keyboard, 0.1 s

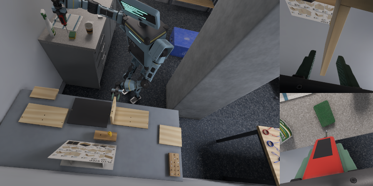R -620 911 1257, 0 100 1, 100 0 -8, 42. L -60 1192 574, -10 -32 -94, 99 -1 -11, 44. Base. Camera 2058, 13 87 48, 99 -15 0

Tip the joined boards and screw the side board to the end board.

R> x10 L> d4 r1 s8
